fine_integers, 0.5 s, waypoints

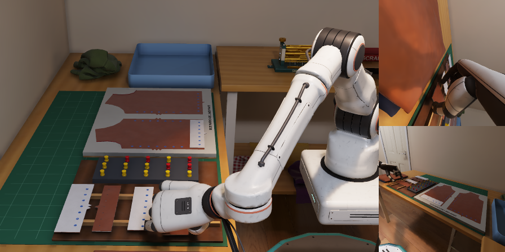R 570 348 40, 2 -70 -72, 100 2 1, 43, tips 21 22 176, 22 111 178, 9 62 105, -14 57 94, -30 55 85. Base. Camera 547 1293 785, -1 -89 -46, -100 0 1
57036,34757,3965,17494,17774,-6945,4281,2124,2224,17624,2154,11095,17771,917,6175,10498,-1396,5741,9368,-3006,5546,8467,0,0,0

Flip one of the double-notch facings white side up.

56979,34820,2498,17490,17759,-6925,4313,2142,2199,17601,2165,11139,17788,919,6169,10477,-1403,5746,9362,-2968,5539,8475,16,17,4
